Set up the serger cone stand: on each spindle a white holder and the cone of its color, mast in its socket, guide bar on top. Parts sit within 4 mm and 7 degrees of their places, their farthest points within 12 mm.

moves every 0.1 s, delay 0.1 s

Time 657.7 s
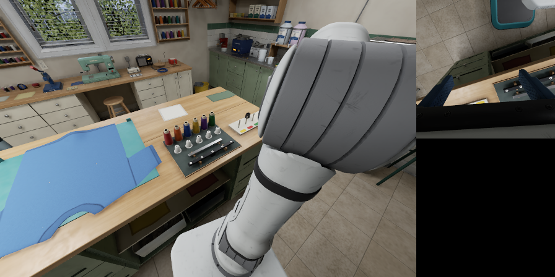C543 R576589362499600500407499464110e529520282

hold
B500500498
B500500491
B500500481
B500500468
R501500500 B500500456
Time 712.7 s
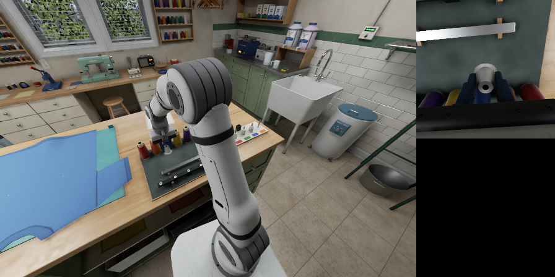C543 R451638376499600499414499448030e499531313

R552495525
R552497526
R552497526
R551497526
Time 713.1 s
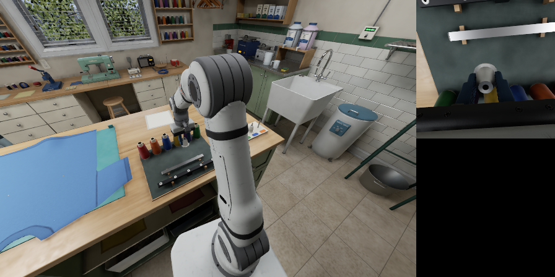C543 R473636387499600499414499448030e508529315

R551497526
R551497526
R552497526
R552497526
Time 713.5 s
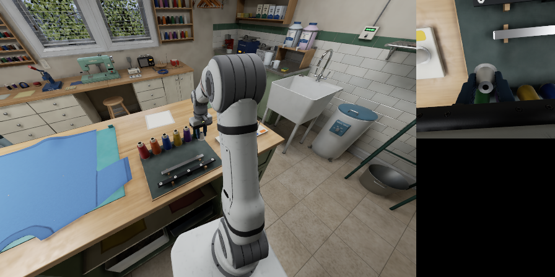C543 R495635399499600499415499448030e515530320

R551497526
R551497526
R551497526
R551497525
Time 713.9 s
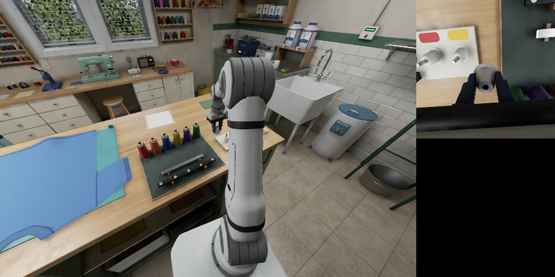C543 R517634410499600499415499448030e522533326

R551497525
R552497526
R552497526
R551498526
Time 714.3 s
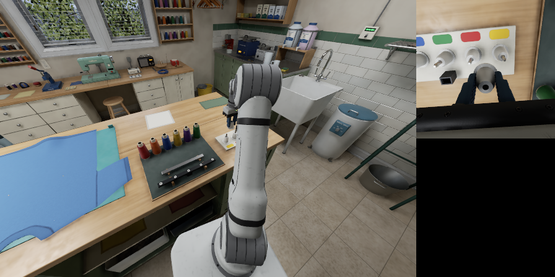C543 R538632421499600499415499448030e531538335

R551497526
R551497526
R551497525
R551497525
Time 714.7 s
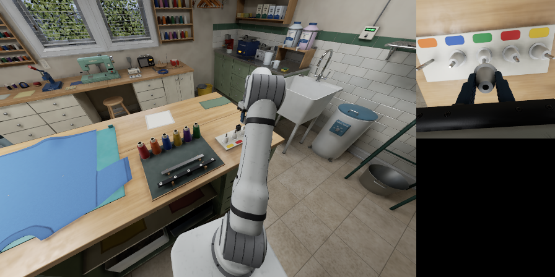C543 R560631433499600499415499448030e540546344

R551498525
R550500525
R546503523
R534506517
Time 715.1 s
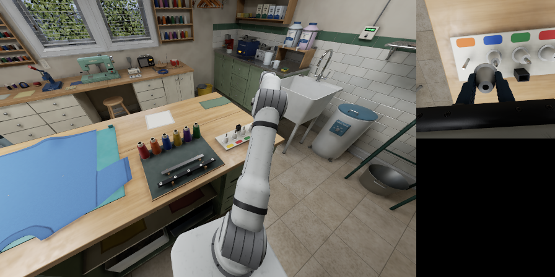C543 R581631444499600499415499448030e552561355

R520508511
R508505505
R503502501
hold
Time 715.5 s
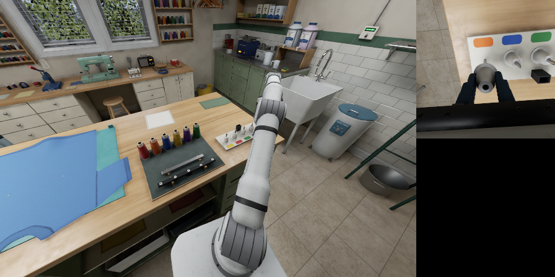C543 R589634448499600500415499448030e558573360

hold
R500506501
R500513501
R500516500
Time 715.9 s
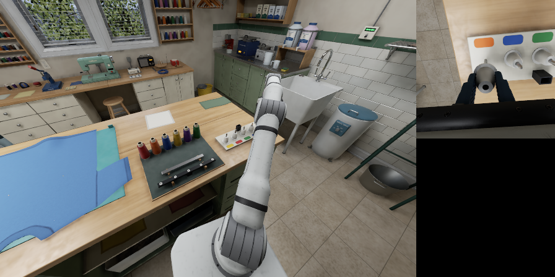C543 R589635448499600500415499448030e558573361

R499515500
R499518500
R500524500
R500529500
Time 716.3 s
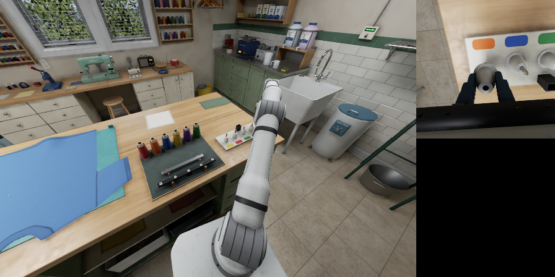C543 R589643448499600500415499448030e558574361

R500529500
R500523500
R500515499
R500507499
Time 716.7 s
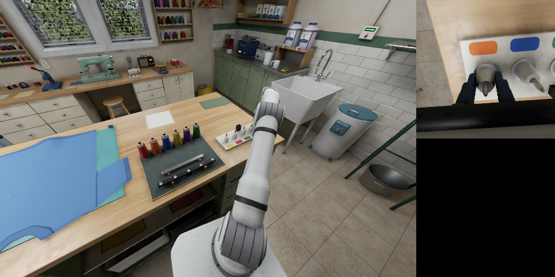C543 R589654448499600500415499448030e558576362

R500502500
hold
hold
R500500500500500500525
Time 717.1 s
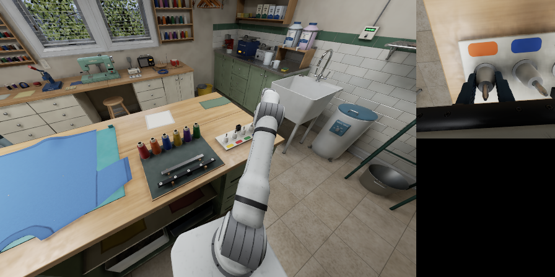C543 R589655448499600500415499448030e558577363

hold
hold
hold
hold
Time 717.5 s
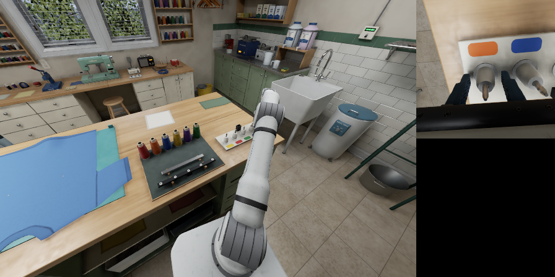C543 R589655448499600500415499448055e558577363

hold
R500494500
R500484500
R499470499
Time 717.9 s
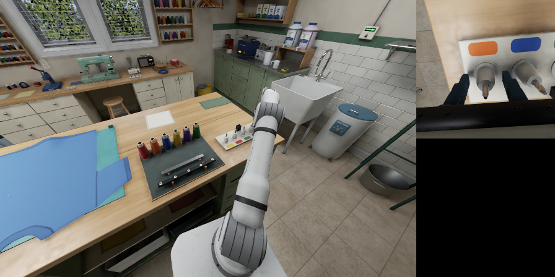C543 R589653448499600500415499448055e558577362

R496457498
R487452495501500501500
R473456491
R461468486
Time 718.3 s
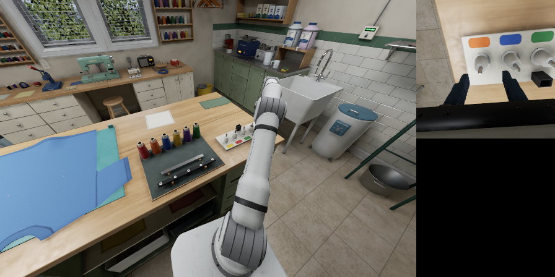C543 R585636447498600501415499448055e556570359

R451483483501500500500
R447493482
R445497481
R445498481500500501500
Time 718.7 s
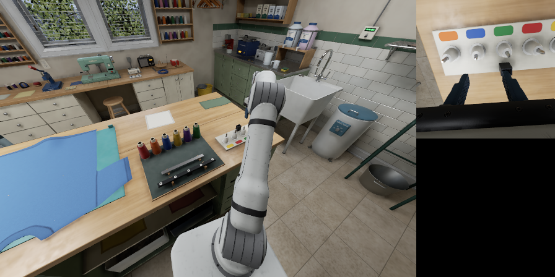C543 R565629439499600502414500448055e546554351

R445498481501500501500
R446498481501500501500
R445498481
R445498481500500501500
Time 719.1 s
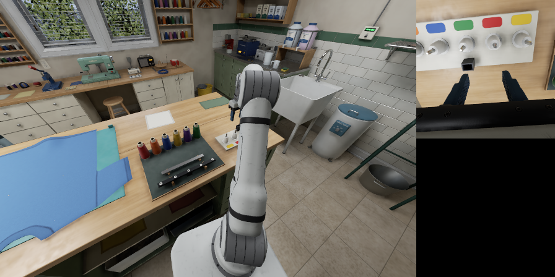C543 R541629431498600503414500448055e535543342

R445498481501500501500
R446498481
R446498481501500501500
R445498482
